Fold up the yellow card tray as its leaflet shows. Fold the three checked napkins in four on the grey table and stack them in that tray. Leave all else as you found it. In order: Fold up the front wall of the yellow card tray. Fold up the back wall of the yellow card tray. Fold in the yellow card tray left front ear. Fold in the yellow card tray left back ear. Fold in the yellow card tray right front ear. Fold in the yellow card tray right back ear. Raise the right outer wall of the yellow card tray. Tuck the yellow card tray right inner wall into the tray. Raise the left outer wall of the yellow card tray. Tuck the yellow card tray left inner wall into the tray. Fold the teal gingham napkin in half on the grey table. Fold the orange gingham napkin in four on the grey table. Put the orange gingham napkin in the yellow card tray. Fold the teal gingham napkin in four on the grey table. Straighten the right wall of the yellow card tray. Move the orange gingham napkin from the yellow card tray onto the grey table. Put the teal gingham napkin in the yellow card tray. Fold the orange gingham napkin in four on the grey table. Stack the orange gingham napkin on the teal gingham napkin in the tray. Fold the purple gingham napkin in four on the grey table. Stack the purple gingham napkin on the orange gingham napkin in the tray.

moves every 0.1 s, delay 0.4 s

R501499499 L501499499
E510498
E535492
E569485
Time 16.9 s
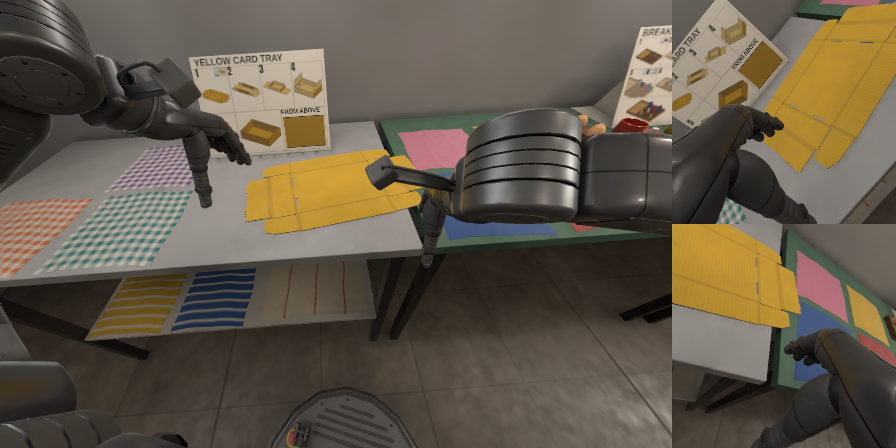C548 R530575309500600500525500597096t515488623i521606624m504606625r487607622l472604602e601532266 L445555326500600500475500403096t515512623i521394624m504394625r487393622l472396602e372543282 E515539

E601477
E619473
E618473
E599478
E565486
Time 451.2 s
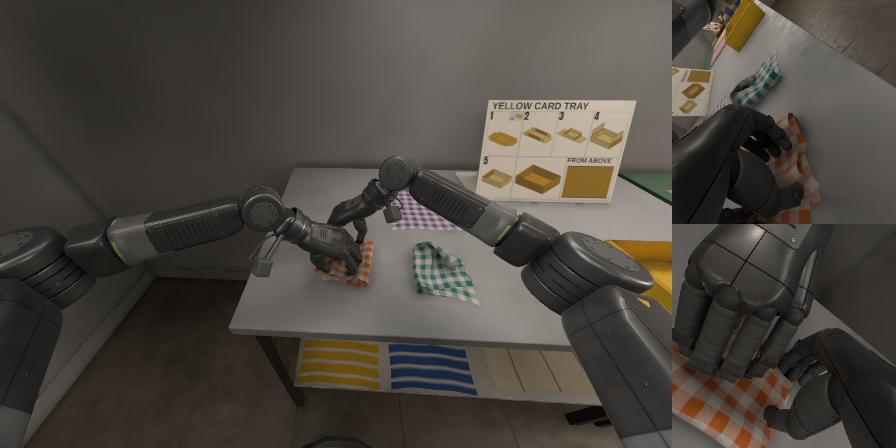C541 R500604348500600500401500512037t515521625i521573625m504573625r488574621l473576609e578565293 L494603326514598516401512512039t514481624i521427625m504427625r487426622l472424609e393559292 E503532

R500484499 L495477497500499500500t499497499
R503482497500501500500 L487478495499497502500t498495499
R506483495 L479482494499495503500
R510486492500502500500 L474486493499494503500
R513488490500503500500 L473487492499493503500t499499500
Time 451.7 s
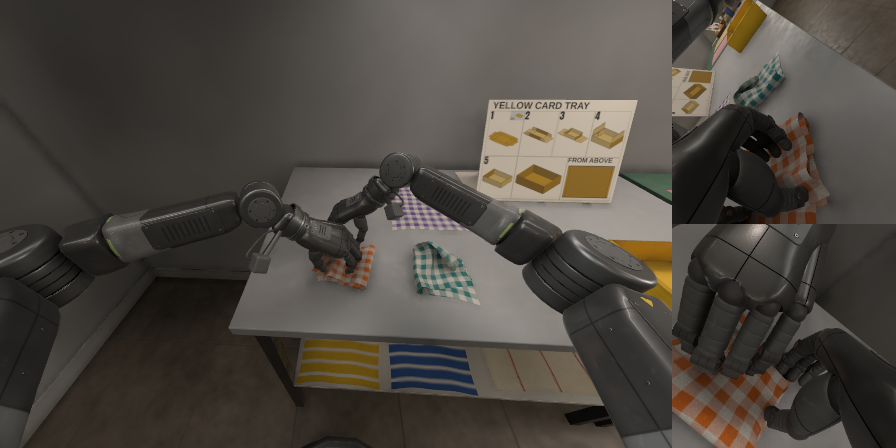C541 R500601347500600500401500512037t515521625i521573625m504573625r488574621l473576609e578564293 L493600326514598516401512512043t518485625i521427625m504427625r487426622l472424609e393558291 E503532

R515490490500504500500 L474487492499493503500e481489484
R515490490500503500500 L475486492499494503500e484488485
R515491490499503500500 L474486492499494504500
R514491490499503500500 L474487492498494504500
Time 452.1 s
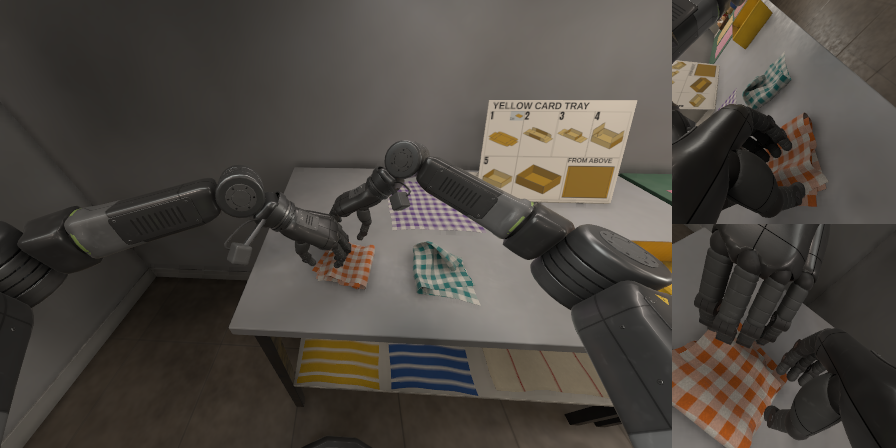C541 R502596346500600500401500513037t515521625i521573625m504573625r488574621l473576609e580561292 L487593324511598516401510507038t516480624i521427625m504427625r487426622l472424609e388554288 E503532

R513492490500503500500 L475488493498494503500
R513492491500503500500 L478489493499495503500
R511493493 L483491494500496502500
R508495494500502500500 L487492496500497502500
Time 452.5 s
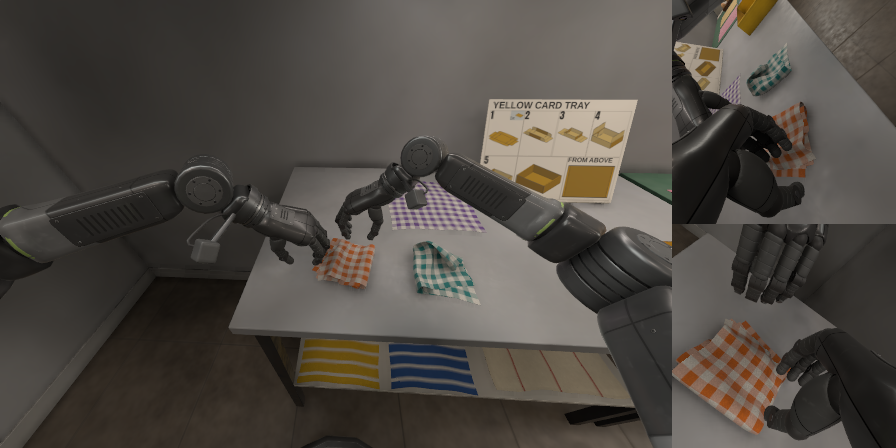C541 R508591342500600500402500518037t515521625i521573625m504573625r488574621l473576609e587560289 L475587321504599515400505497038t515480624i521427625m504427625r487426622l472424609e380549281 E503532

R504497496 L493495498499498501500
hold
hold
hold
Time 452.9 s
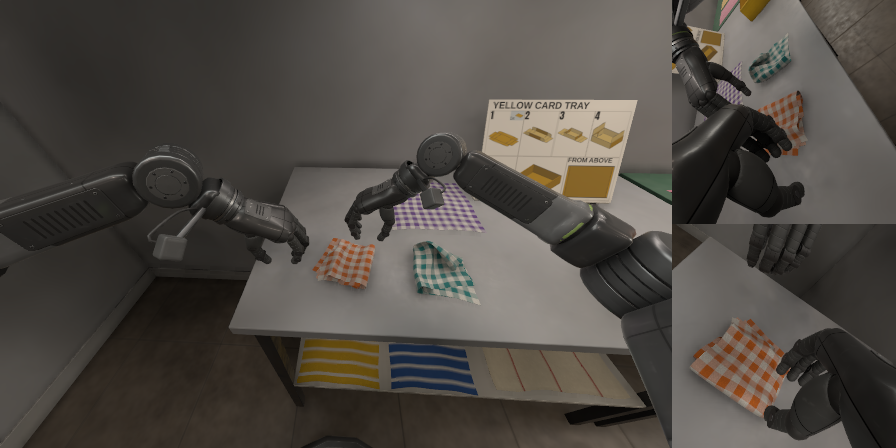C541 R513589339500600500402500522037t515521625i521573625m504573625r488574621l473576609e592559286 L466583318500599514401501490038t515480624i521427625m504427625r487426622l472424609e375547275 E503532

hold
hold
hold
hold
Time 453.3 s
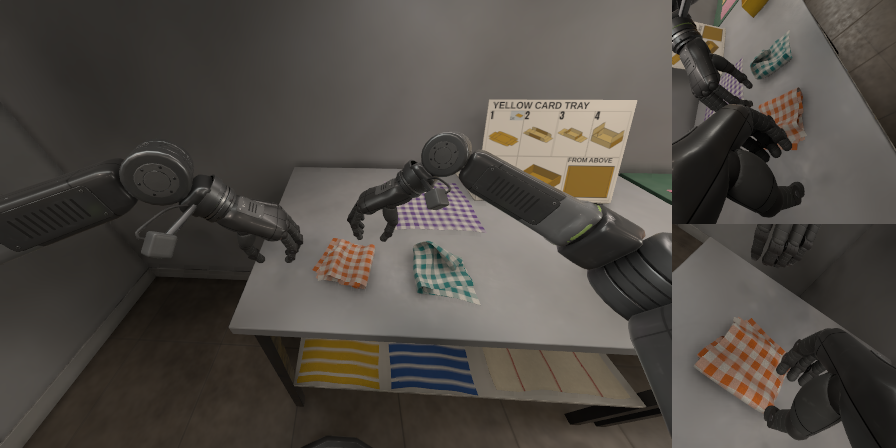C541 R514588338500600500403500523037t515521625i521573625m504573625r488574621l473576609e593559286 L464582318499599513401500488038t515480624i521427625m504427625r487426622l472424609e374547274 E503532

R499501497t500499500i500501500m500501500r500501500l500501500
R497504493500500501500e503500498
R495508489500501501500
R494511486500502501500
R493514485500502501500
R494516487500502501500
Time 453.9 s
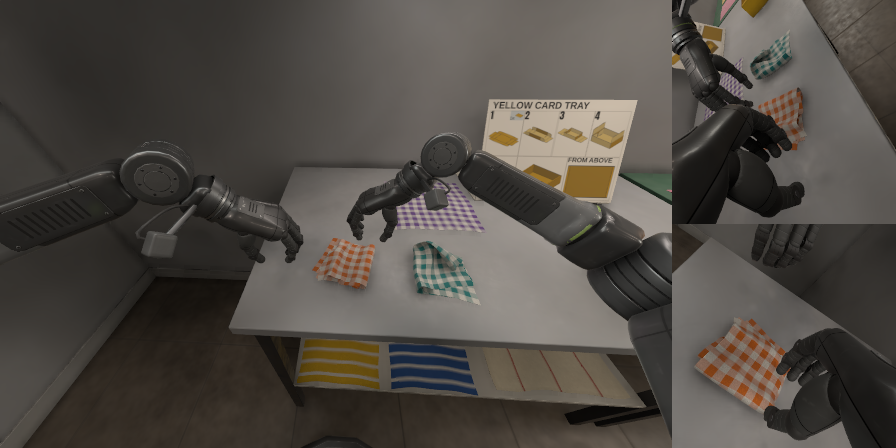C541 R513589338500600500403500523038t515521625i521573625m504574625r488574621l473576610e593559286 L464582318499599513401500488038t515480624i521427625m504427625r487426622l472424609e374547274 E503532

R496518491
R498519494
R500516496
R500511497
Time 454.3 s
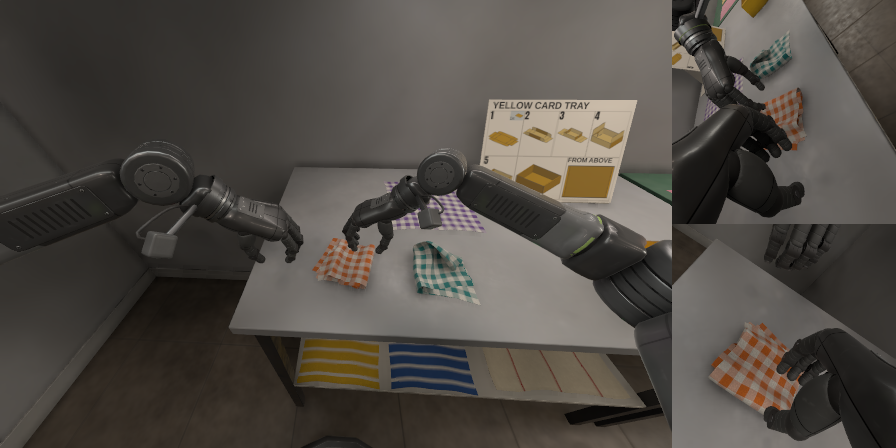C541 R511594333499600500403499525039t514520625i521574625m504574625r488575621l473577609e596561284 L464582318499599513401500488038t515480624i521427625m504427625r487426622l472424609e374547274 E503532

R501506498
hold
hold
hold
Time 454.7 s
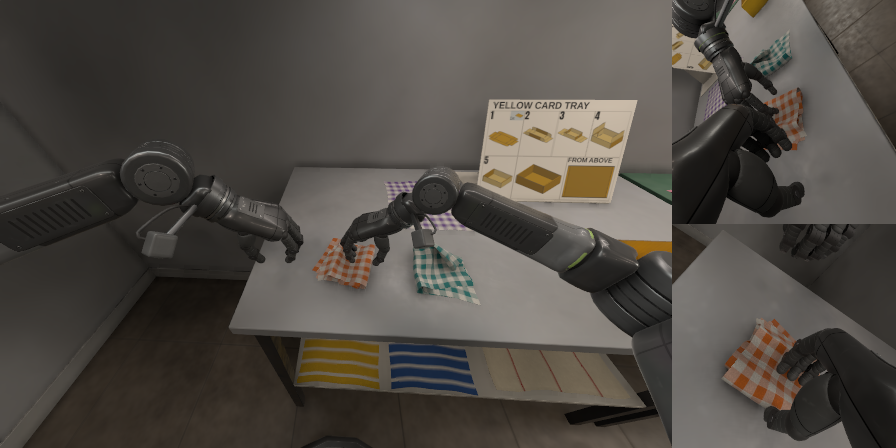C541 R510600331499600500403499526039t514520625i521574625m504574625r488575621l473577609e597564283 L464582318499599513401500488038t515480624i521427625m504427625r487426622l472424609e374547274 E503532

R500500499
R500503499
R500505499
R500504499
R500502499
R500502499
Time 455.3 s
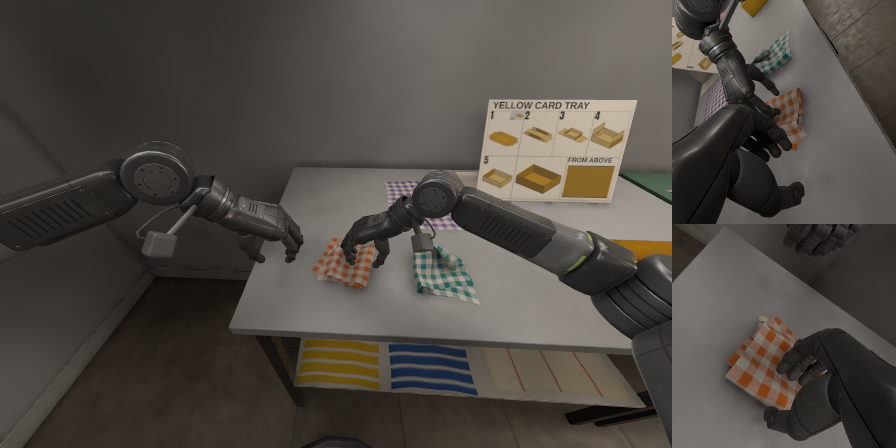C541 R510602331499600500403499526039t514520625i521574625m504574625r488575621l473577609e597565283 L464582318499599513401500488038t515480624i521427625m504427625r487426622l472424609e374547274 E503532

hold
R501502499
Rm501500501
Rt501499500i500502501
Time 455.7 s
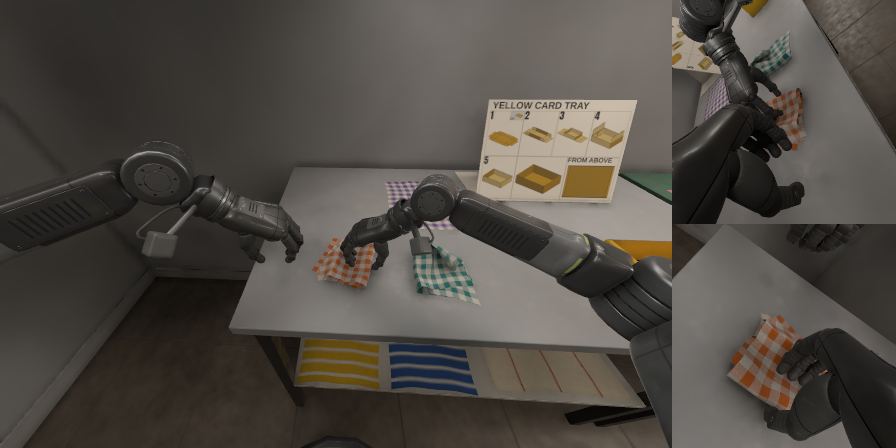C541 R510604331499600500403499526039t514520625i521574625m504574625r488575621l473577609e597566282 L464582318499599513401500488038t515480624i521427625m504427625r487426622l472424609e374547274 E503532

Rm501501501
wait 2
R501503499500500499500t500505500i500494500m500495500r500496500l500496500
hold
Rt500505500i500494500m499495500r500496500
Rt500505500i500493500m499495500r500496500l500496500
Rt500505500i500494500m500495500r500496500l500496500 L501499499
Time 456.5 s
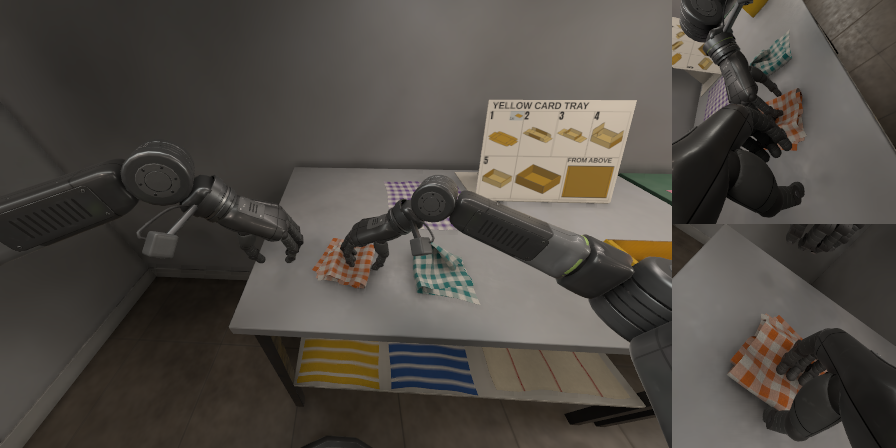C541 R510604331498600500403498526039t515519625i521573626m505574625r488575621l473577609e597567282 L464583318499599513401500488038t515480624i521427625m504427625r487426622l472424609e374547274 E503532

Ri500493500m500495500r500496500l500495500
R502502499t499505500i500493500m500495500r500496500l500495500
Rt499505500i500493500m500495500r500496500l500494500
Rt500505500i500492499m500495500r500496500l500494500
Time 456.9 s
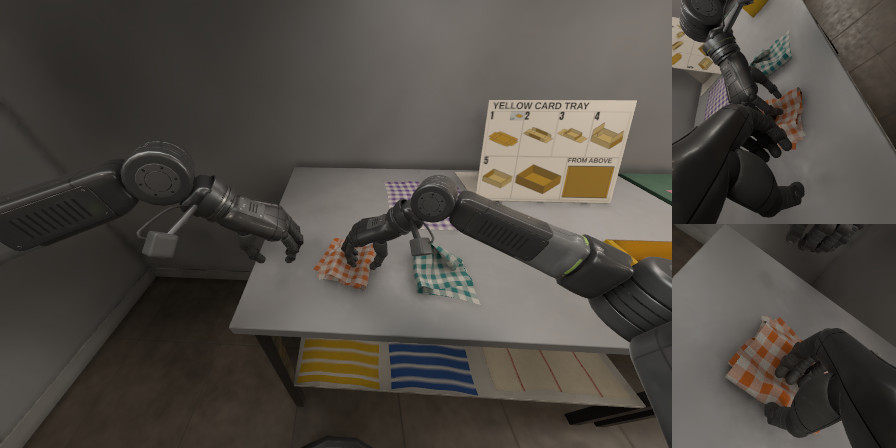C541 R509604331498600501403498526029t515524625i521568626m504569625r488570621l473573609e597567283 L464583318499599513401500488038t515480624i521427625m504427625r487426622l472424609e374547274 E503532

Rt500505500i500492499m500495500r500496500l500494500
Rt500505500i500493500m500495500r500496500l500494500
Rt500506500i500494500m500495500r500496500l500494500
R501502498t500507499i500498499m500495500r500496500l500494500
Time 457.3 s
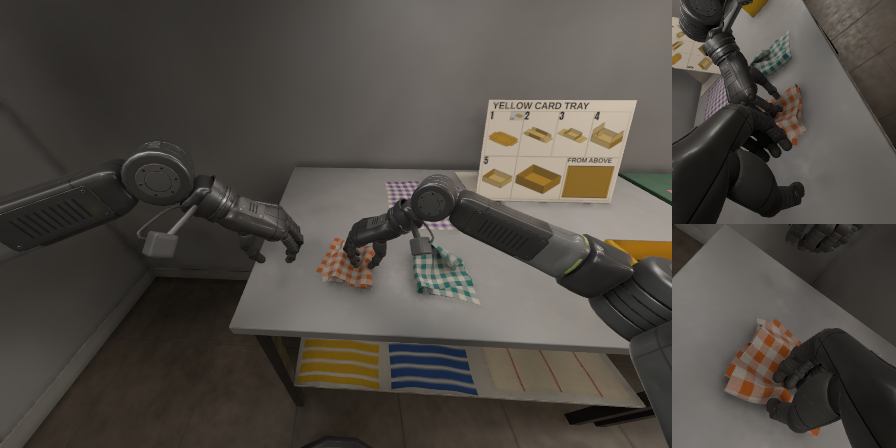C541 R509604331498600500403498526016t515530625i521561626m504562625r488565621l473566610e597567283 L464583318499599513401500488038t515480624i521427625m504427625r487426622l472424609e374547274 E503532

Rt500507500i500499499m500494500r500496500l500494500
R501502499500500499500t500503499i500500499m500494500r500496500l500494500
R501502499i500501499m500493499r500496500l500495499
Rt501514496i500492498m501496498r500493500
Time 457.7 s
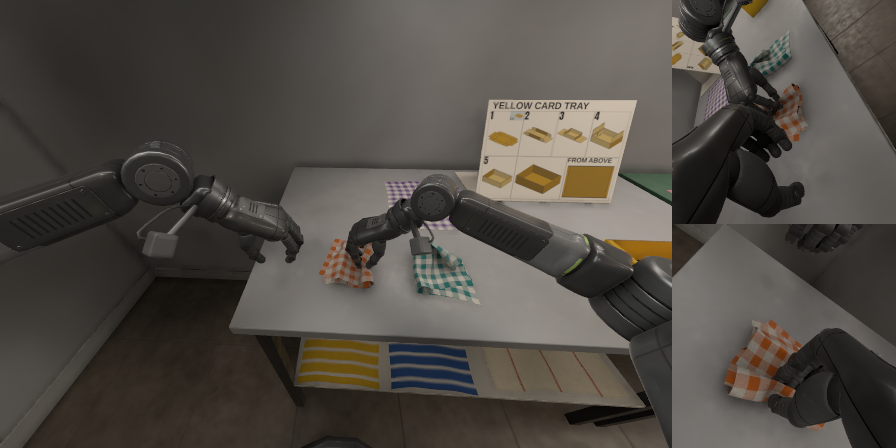C541 R510604331498600500403498526006t515535625i521554627m504556626r488560621l472558610e597566283 L464583318499599513401500488038t515480624i521427625m504427625r487426622l472424609e374547274 E503532

Rt503529489i499486494m501494496r500492500
Rt505541481i498479490m501491494
Rt505543478i496478489m501489494
hold
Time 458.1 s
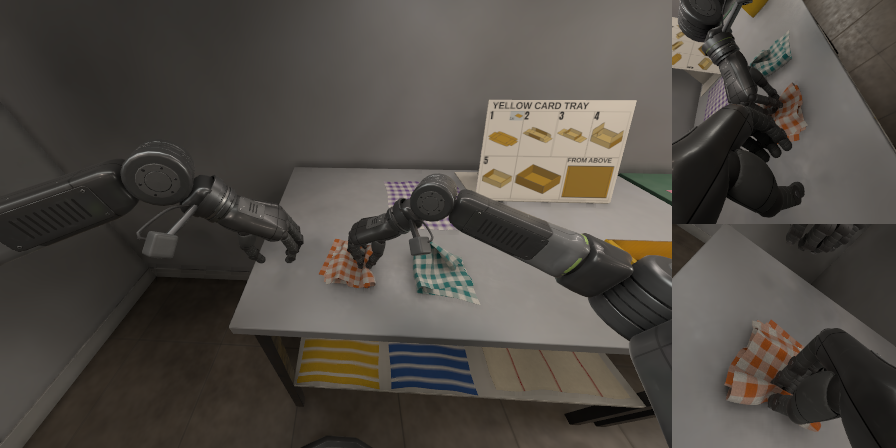C541 R510604331499600500403499526002t515534626i521551626m504551626r488555621l472551610e597566283 L464583318499599513401500488038t515480624i521427625m504427625r487426622l472424609e374547274 E503532

hold
hold
hold
hold
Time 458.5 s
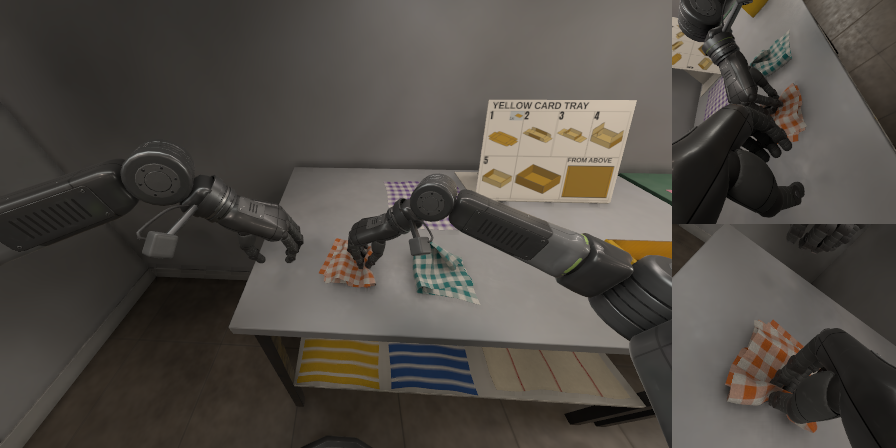C541 R510604331499600500403499526000t515537625i521551626m504552626r488547622l472549609e597566283 L464582318499599513401500488038t515480624i521427625m504427625r487426622l472424609e374547274 E503532

hold
R501498498
R502494498
R503487498
R505482498
R506478497m499487493
R507477497500499500500
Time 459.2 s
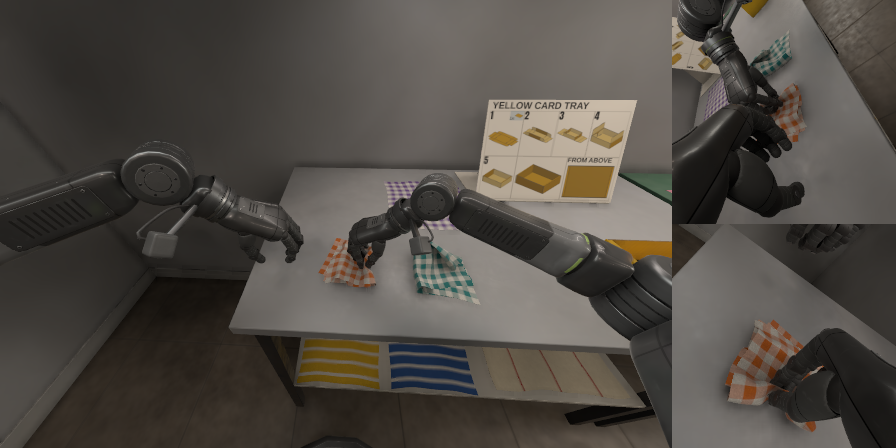C541 R510603331499600500403499526000t516537625i522551626m505553626r488547622l472549609e597566283 L464583318499599513401500488038t515480624i521427625m504427625r487426622l472424609e374547274 E503532

R508476497
R509477498500498500500t506541478i496476489
R509477497
R509477497499498500500t506542478
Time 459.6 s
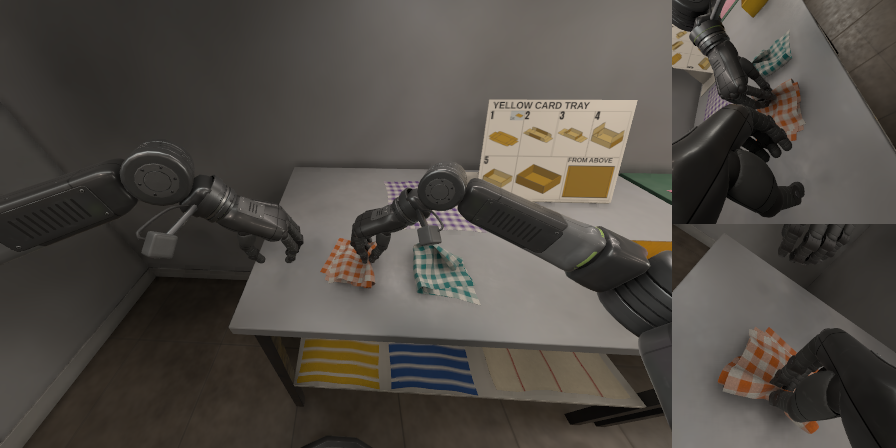C541 R512596330499600500403499526000t515538625i522551626m502553626r488547621l472549609e598563282 L464582318499599513401500488038t515480624i521427625m504427625r487426622l472424609e374547274 E503532

R509477497499498500500
R509478497500498499500
R508479497500498499500i496477488e502487499
R507480497500498500500
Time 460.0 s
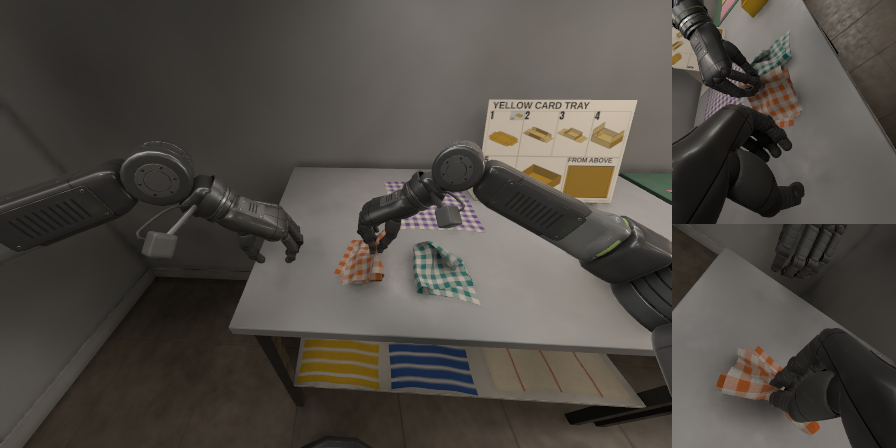C541 R514589329499600500403499523000t515537625i522550626m501552626r488547621l472549609e599560282 L464582318499599513401500488038t515480624i521427625m504427625r487426622l472424609e374547274 E503532

R506484497
R505488498500499500500
R503493498
hold
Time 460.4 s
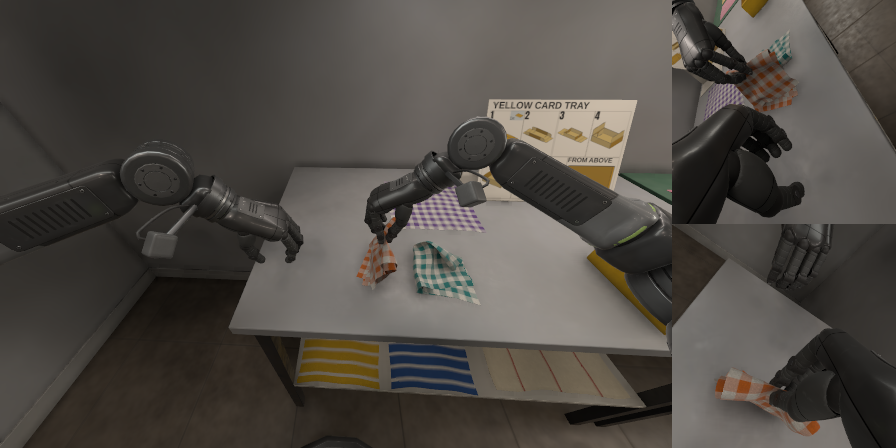C541 R518580328500600500402500521000t515538625i522550626m501552626r488547621l472549609e600556281 L464582318499599513401500488038t515480624i521427625m504427625r487426622l472424609e374547274 E503532

hold
R500499499
hold
hold
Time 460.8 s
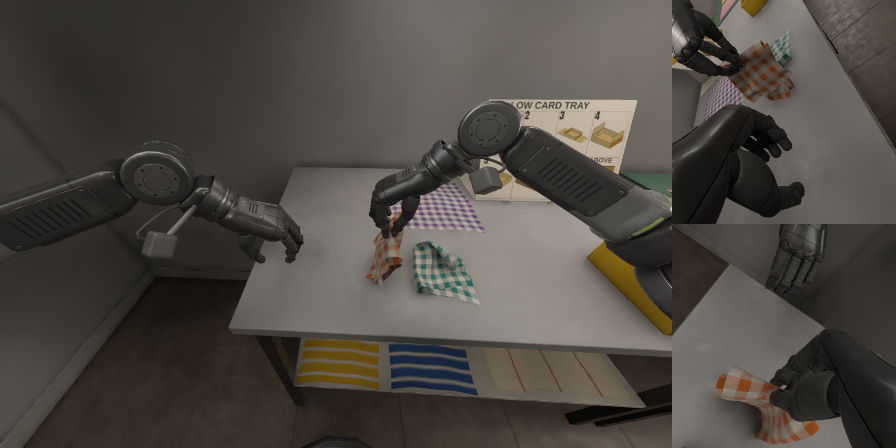C541 R520575328500600499402500519000t515538625i522551626m501552626r488547621l472549609e600553281 L464582318499599513401500488038t515480624i521427625m504427625r487426622l472424609e374547274 E503532

hold
hold
hold
R503495498
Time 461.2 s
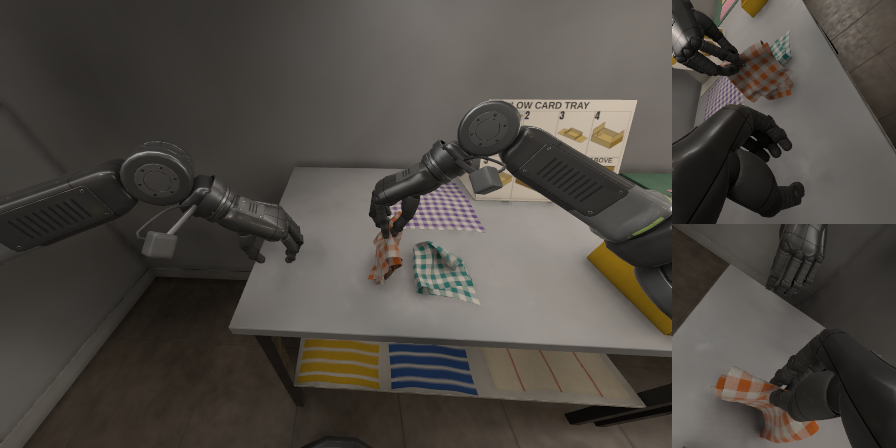C541 R520575328500600499402500519000t515538625i522551626m501552626r488547621l472549609e600553281 L464582318499599513401500488038t515480624i521427625m504427625r487426622l472424609e374547274 E503532

R507491498500499500500
R511487497
R514484496500498500500
R516481495501498500500
